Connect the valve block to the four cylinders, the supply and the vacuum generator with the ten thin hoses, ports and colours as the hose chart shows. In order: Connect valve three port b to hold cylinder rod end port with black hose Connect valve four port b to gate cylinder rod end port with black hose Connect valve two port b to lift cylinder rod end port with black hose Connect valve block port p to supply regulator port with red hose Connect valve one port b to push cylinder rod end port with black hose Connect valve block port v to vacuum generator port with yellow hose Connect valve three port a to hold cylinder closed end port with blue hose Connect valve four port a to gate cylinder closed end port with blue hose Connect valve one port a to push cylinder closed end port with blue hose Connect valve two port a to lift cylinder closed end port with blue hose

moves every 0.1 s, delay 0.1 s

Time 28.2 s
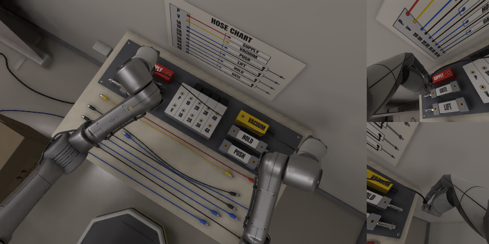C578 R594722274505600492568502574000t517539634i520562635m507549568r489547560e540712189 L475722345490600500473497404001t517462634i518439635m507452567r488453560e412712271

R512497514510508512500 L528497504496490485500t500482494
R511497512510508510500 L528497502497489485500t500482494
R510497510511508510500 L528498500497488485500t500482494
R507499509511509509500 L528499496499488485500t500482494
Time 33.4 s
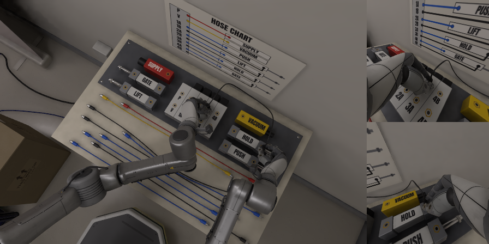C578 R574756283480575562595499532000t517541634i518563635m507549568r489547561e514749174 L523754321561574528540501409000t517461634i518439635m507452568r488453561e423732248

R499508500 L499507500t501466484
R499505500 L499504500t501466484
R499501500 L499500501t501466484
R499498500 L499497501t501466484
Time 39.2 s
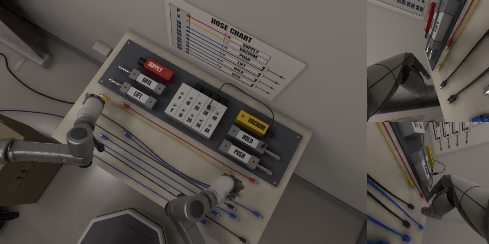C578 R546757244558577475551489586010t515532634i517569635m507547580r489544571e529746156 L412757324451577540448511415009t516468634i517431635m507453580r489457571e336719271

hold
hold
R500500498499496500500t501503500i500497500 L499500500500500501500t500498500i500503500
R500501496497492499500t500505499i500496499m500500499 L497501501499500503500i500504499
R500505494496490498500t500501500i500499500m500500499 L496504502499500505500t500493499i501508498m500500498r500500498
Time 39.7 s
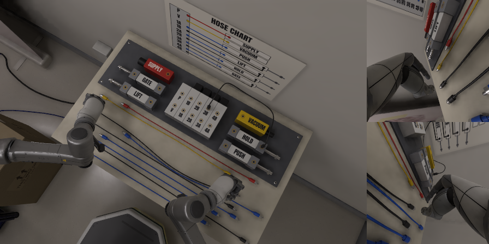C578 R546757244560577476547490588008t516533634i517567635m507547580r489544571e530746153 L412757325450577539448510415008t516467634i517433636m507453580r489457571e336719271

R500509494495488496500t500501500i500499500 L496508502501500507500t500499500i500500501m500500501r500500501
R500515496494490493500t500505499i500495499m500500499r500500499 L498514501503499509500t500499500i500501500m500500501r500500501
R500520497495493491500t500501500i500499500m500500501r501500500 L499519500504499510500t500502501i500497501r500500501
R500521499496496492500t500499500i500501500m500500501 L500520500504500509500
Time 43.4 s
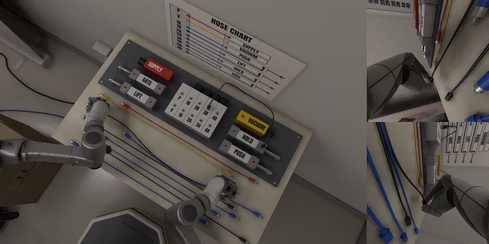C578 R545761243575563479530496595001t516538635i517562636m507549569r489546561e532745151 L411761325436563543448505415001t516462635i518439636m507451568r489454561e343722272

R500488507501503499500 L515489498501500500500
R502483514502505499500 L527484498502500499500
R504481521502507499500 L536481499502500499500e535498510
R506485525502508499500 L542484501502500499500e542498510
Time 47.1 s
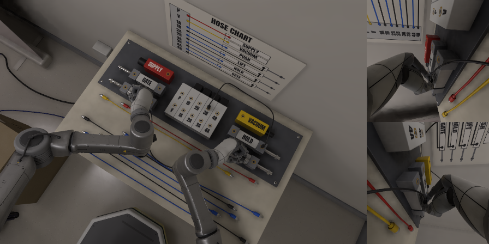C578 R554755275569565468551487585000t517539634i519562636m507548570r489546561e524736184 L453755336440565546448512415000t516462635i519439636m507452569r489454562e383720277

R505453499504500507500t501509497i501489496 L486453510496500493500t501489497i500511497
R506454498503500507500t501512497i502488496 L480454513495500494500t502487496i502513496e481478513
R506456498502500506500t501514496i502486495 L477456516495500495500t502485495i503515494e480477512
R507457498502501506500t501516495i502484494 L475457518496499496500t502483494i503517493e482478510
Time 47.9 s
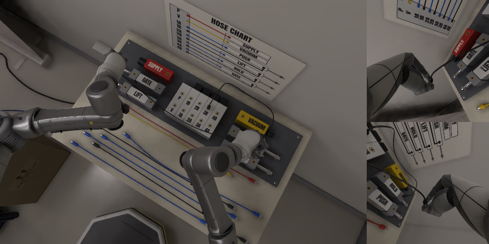C578 R559717275552582475554491583000t516538635i519562636m507549568r489546560e532719193 L436717349453582534452508413001t516462635i518439636m507451568r489453560e365700287

R510475517505506513500t502520493 L495475525490495489500t503480493
R510482526506508514500t502517494i500484494 L505482530491494489500t503480493
R510487533506509513500t502515495i499485494 L511487532491494489500t503480493
R509489535507510512500t503517494i500484493 L513489532492493488500t502480493
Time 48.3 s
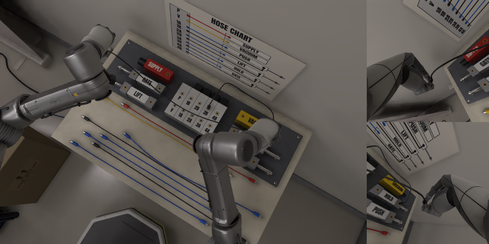C578 R562708282534591477562497578000t517538635i520561636m507549568r489546560e530710201 L435708359464591520458503409001t516462635i517439636m507451567r489453560e369695288

R508490535508511512500t503518494i502481493 L513490532493492488500t502480493
R506492534509512511500t503520493i503481493 L513491530494492489500t502480493
R504493532510512510500t503519493 L512492527495492488500t502480493
R503494529510512509500t503519493i502481492 L511494524496492487500t502480493
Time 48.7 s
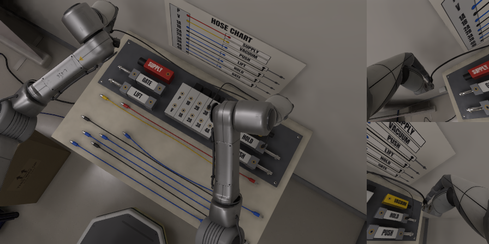C578 R565704299511598482575503567000t517539635i519562636m507549568r489546560e522693214 L441704374480598503469496405001t516462635i517439636m507451567r489453560e383685290

R500496524511512508500 L509496520497492487500t502480493
R496498520513512507500 L506497515498491487500t502480493
R493500516514511507500 L505500509499491486500t502480493
R491504513514511506500 L505504504499492486500t502480493
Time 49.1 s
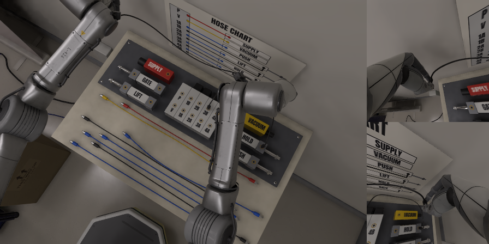C578 R564703313494600500586505551000t517539634i520561636m507549568r489546560e515681221 L446703384502600493482494402001t516462635i517439636m507451567r489453560e395676289

R488508511513511505500t503517494i500484493 L507508500499492486500t502480493
R487511511514511505500t503511497i499489496 L509511499500491486500t502485495i503515494
R486514511514511505500t503509498i499491497 L509514497500491486500t501490497i502510496
R484517511514511505500t503510497i501490497 L511517495500492485500t501490497e490524498
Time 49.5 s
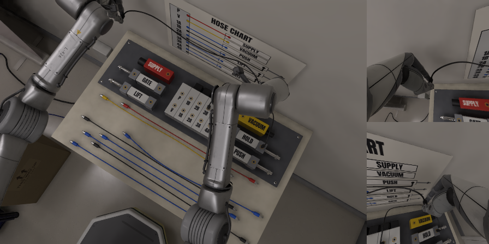C578 R558707320487597522593504537001t516538635i517562636m507549568r489546560e513690220 L450707385525597494493495400001t516462635i518439636m507451567r489453560e392684289

R483519510514511504500t503509497i501491497 L512520494501492485500t501490497e490528496
R482523510515511503500t503509497 L511522493501492485500t501488497i501513496
R482528508515511502500t503509498 L511528490502492485500t501486496i502514495
R481533504515510502500t504511497i502488496e487538489 L510533485502493485500t501488497i502512496
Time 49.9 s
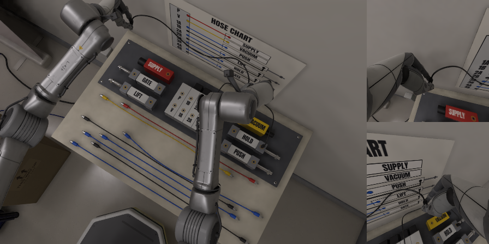C578 R552714326487590542597503523001t516538634i517562636m507549568r489546560e509701218 L456714384544590498503496400001t516463635i517439636m507451567r489453560e387694287

R478534495513508501500t503513496i502487495e489543483 L503535475503494487500t501486496i502514495
R477533485510506500500t504515495i503485495e494544477 L495535465503495490500t502484495i503516494
R477531479508504499500t504517494i503483494e503540472 L489534460502497493500t502482494i503518493
R479531477506503499500t504519494i503482493e512532470 L488533461502498494500t502480493i503519492
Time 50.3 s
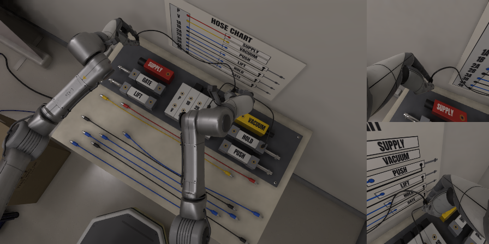C578 R543729326492580559599501511001t516538635i517562636m507549568r489546560e505720210 L458729375560580507513499401001t516463635i517439636m507451567r489453560e377717279

R482533478504502500500t504519493i503480492e515524472 L489534465502499496500t502479493i503520492
R486534482503501500500e514518476 L490535471501500497500t502480493
R492530487e513510483 L492531481500500498500t502480493
R497523492e512503490 L495524489t501482494i503518493
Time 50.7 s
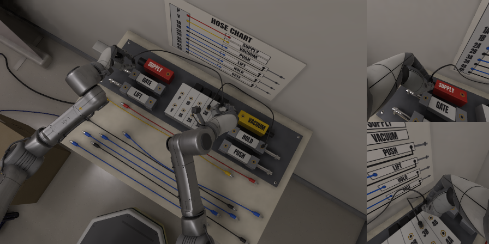C578 R534743317496575566600499507000t517539634i518562636m507549568r489546560e510733197 L452744360565575511516501401001t516462635i517439636m507451567r489453560e366735267

R499513496e507499496 L498512494t501488497i502512496
Rt504513496i502486495 Lt501490497i502510497
Rt503508498i501491497 Lt501490497
Rt503508498i501490497 Lt501490497
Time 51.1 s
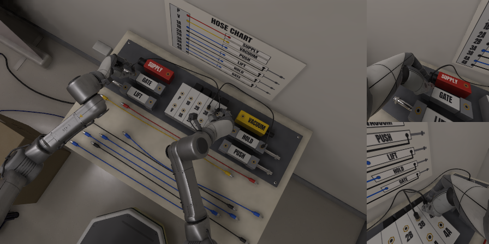C578 R533750316496575566600499507000t517539634i518562636m507549568r489546560e513734194 L451751358565575510516500401001t516463635i517439636m507451567r489453560e364739263

Rt503509498 Lt501490497
R501499498t503509497
Rt503510497
R502499497t503510497
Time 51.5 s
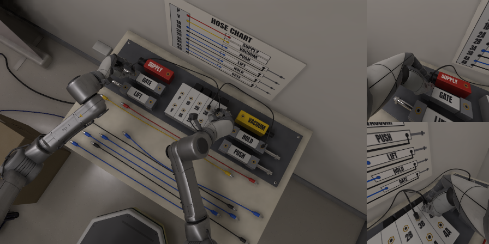C578 R533749315496575566600499507001t516538635i517562636m507549568r489546560e513734194 L451751358565575510515500401001t516463635i518438636m507451567r489453560e364739263

Rt503509497
Rt503509497
R500498499t503509498
Rt503509498
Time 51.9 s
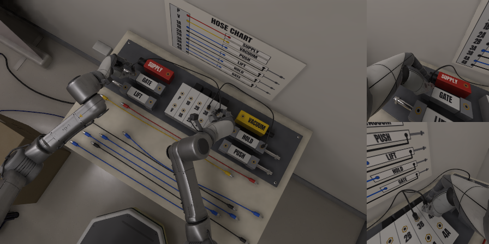C578 R534750315496575566600499507001t516538634i517562636m507549568r489546560e513734194 L451751358565575510515500401001t516463635i518438636m507451567r489453560e364739263

Rt503509498
Rt503510497
Rt503510497
R500500498t504512497i502488496 L501499498t501487496i502513495m500500501r500500501
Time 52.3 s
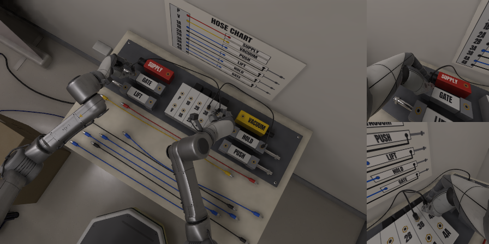C578 R534749315496575566600499507001t516538635i517562636m507549568r489546560e513734194 L451751358565575510515500401001t516463635i518438636m507451567r489453560e364739263

R499501498501500500500t504517494i503483493e502498500 L501502498t502482494i503518493
R498503498t504517494i503482493e505498499 L500504498t502481494i503519493
R499504498501500500500t504518494i503481493e506497500 L500504498t502481494
R500504498t504518494e505497500 L501503499t502481494m500500499
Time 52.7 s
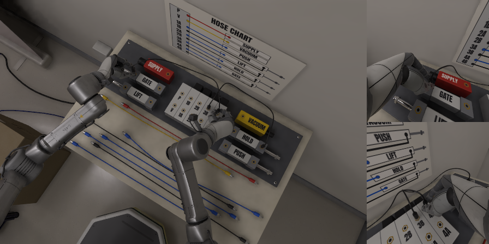C578 R533751315496575566600499507001t517538635i518562636m507549568r489546560e515734193 L451752357565575510515500401001t516462635i519439636m507451568r489453561e364740263

R500503499e502497501 L501503499t502482493i502519492
R500504499 L500504498t502482493
R500504498 L499504498t502481493
R500504498 L500505498t503477492i504521491
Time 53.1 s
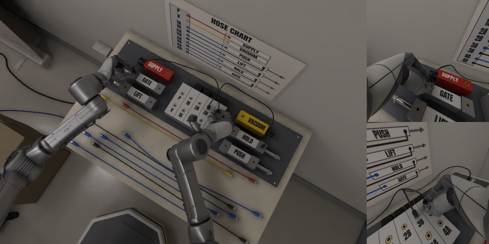C578 R533753315496574567600499507000t517538635i518562636m507549568r489546560e516734193 L451754357566575511515500401001t516463635i517440636m507451567r489453561e364740262

Rt505522492i503478490 L501504499t503473490i504524489
Rt506525490i504475488 Lt504470488i506528486
Rt506529488i505472486 Lt504467486i505531484
Rt506532486i506469485 Lt505464483i505534481
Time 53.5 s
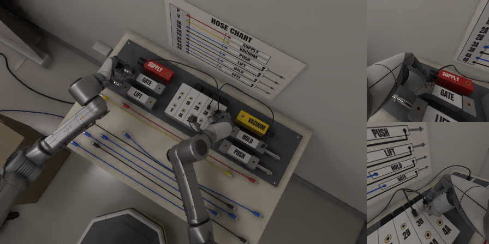C578 R533753315496574567600499507000t517538635i517561635m507549568r489546560e516734193 L451754357566575511515500401000t516462635i518440636m507451567r489453561e364740262

Rt507537482i507465481 Lt505463482i507535480
R500504499t507537482 L501504498t505463482r500500499
R500507499t507536482 L501507498t505463482
R501509499t507536483 L500510499t505463483
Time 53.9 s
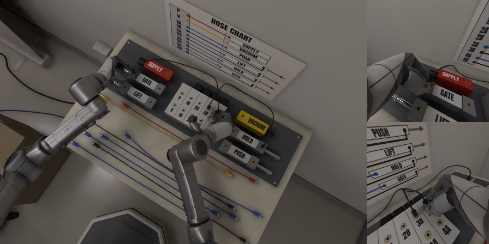C578 R533753315496574567600499507000t517539634i518561636m507549568r489546560e515734193 L451755357566575511515501401000t517462634i518440636m507451567r489453560e365740262

R501511500 L501512499t505463483
R501511500 L501512499t505463483
L501510499t505463483
R500505499 L501506499t505463483
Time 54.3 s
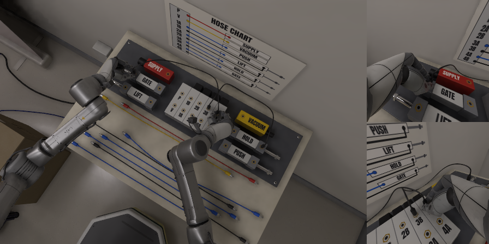C578 R533755315496574567600499507000t517539634i518561636m507549568r489546560e515734193 L451756357566574511515501401000t517462634i518440636m507451567r489453560e365741261

R500501499 L501502499t505464483
R500498500 L501499499t505463483
R500496500 L501497498t505463482
R500495499 L501496498t505463482
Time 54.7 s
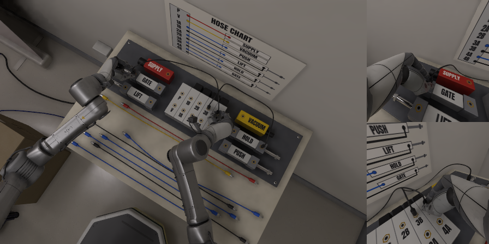C578 R533755315496575566600499507000t517539634i518561636m507549568r489546560e515734193 L451756358565575510516500401000t516462635i518440636m507451567r489453560e365741262

Lt505463482
Lt505463482
Lt505463482
Rt507534484i507466482 Lt505465484i507534482
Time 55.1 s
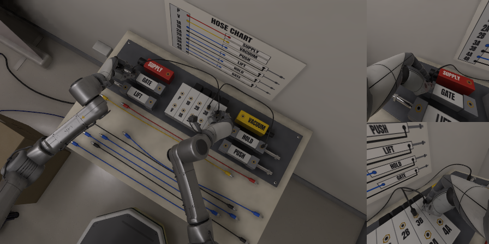C578 R533754315496575566600499507000t517539634i518561636m507549568r489546560e515734192 L451756358565575510516500401000t516462635i518440636m507451567r489453560e364741262

R500497498t503517494i503482493 L501498498t502482494i503517493
R500500498t500499500i501500500 L501499498t500500499i501500500
R500501498i500501500 L501500498t500501500i500499500
hold
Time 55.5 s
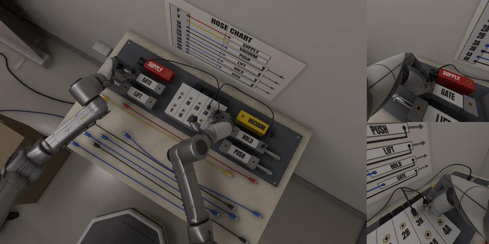C578 R533754315496575566600499507001t516538635i518562636m507549568r489546560e515734192 L451756357565575510515500401001t516463635i518439636m507451567r489453560e364741262

Rt500500499i500500499 Lt500501500i500500499
Rt500499500i500500499 Lt500501500
R500495494t499495500i499504500m500500501r500500501 L496495498t499504499i499496499m500500501r500501501
R501487488t499493500i499507500m500498504r500498505 L489486497t499505500i498493500m500501505r500502505
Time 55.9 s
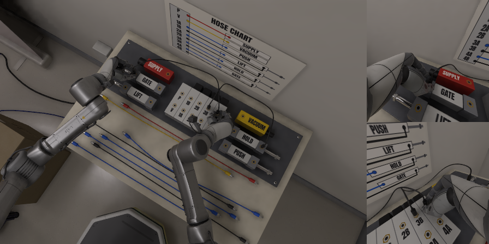C578 R533754314496575567600499507005t516535634i517565636m507549568r489546561e515735192 L450755357565575510515500401005t516465634i517436635m507451568r489453560e364741262

R502479477500500499500t499496500i499505500m500499504r500497507e512502489 L482478492502501501500t500503500r500503507
R503475466498500498500t500499500i500502500m499499508r500498507e517504482 L478474485504503502500i500497500m499501508r500503507
R503476461496500496500i500499500m499500505r500499505e516503481 L478474481507505504500m499500505r500501506
R503480461495501494500t500501500m500500503r500500504e514502483 L480477479511506507500t500499500i500501500m499499504r500500504
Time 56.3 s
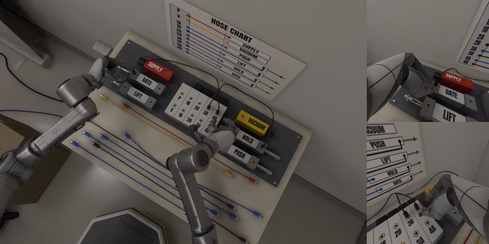C578 R534746304498576565600497507011t515531634i517570636m507547575r489543568e520736186 L443747353564576512513505401011t515468634i516430635m507453575r489457568e357740261

R503483465494501492500m500500502 L483481479513507508500m500500502
R504486469492501492500m500499503 L486484481513508508500m500500502r500500501
R503487472492501492500m500500502 L487487481513508508500m500500502r500500501
R502489473492501493500m500500502 L488489481513507507500m500500502
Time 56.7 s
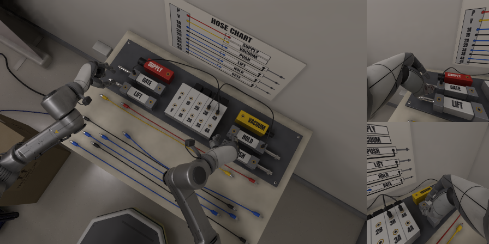C578 R536738289508581558599486506009t515532634i517569636m507546578r489543571e525737179 L435739345556580521501525403010t516468634i516431635m507453578r489457571e344740258

R502491472491502493500m500501502 L488490481513506507500m500500502
R503492472490502493500e510494496 L488491481513506508500e477496492
R503493471489502494500e510493497 L487492481511506509500
R504495469487503495500e508494498 L486495480508505509500
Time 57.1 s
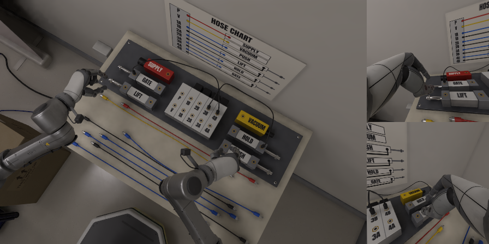C578 R537735276518587547597476506010t515532634i517569636m507547580r489543571e529736176 L429735338549581533488543411010t516468634i516431635m507453580r489457571e334739253

R504497468485502497500e507495497 L485497479506503511500
R504498469485501498500e493508498 L485498480504502513500
R504500470484499498500e467528500 L486500481503501513500
R504503471484497498500e453535501 L487502482502501513500
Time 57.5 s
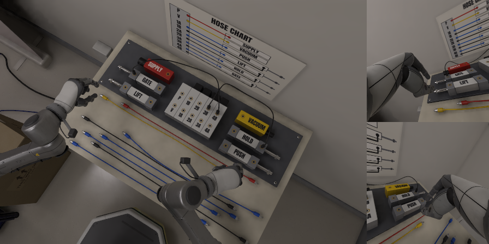C578 R539734262523593528596473510010t515532634i517569636m507547580r489543571e530737174 L422734330536585538476548415010t516468634i516431635m507453580r489457571e324735251

R504505472484495498500e460527499 L488503483502500513500
R503506474485494498500e473518497 L489504485502500513500
R503507477486493497500e484512495 L491504486502500513500
R503507480487492497500e491509493 L493505487502500513500
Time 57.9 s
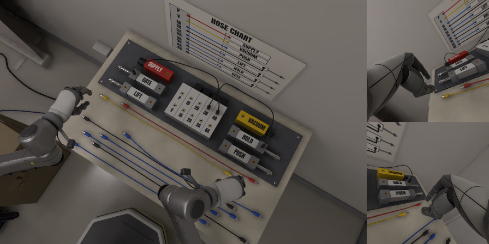C578 R540736250523597508594475524010t515532634i517569636m507547580r489543571e514749173 L416737323519589541467545417010t516468634i516431635m507453580r489457571e319731251

R502508482487491497500e497506491 L494505488501499512500
R501508484488491496500e503504488 L494506489501499512500
R501509485488491496500e502504488 L495508490501499512500
R502510486488490496500e497506488 L496509491501499512500
